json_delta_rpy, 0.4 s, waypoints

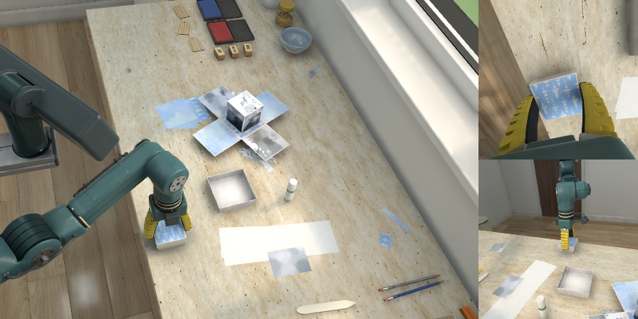R 425 130 33, 0 0 -100, 100 1 0, 71. Camera 272 -518 1168, 27 56 -78, 95 -30 11

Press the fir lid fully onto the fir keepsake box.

{"arm": {"position": {"x": 0.0, "y": 0.0, "z": 14.0}, "rotation": {"roll": 0.1, "pitch": 0.0, "yaw": 0.0}, "grip": 0.95}}
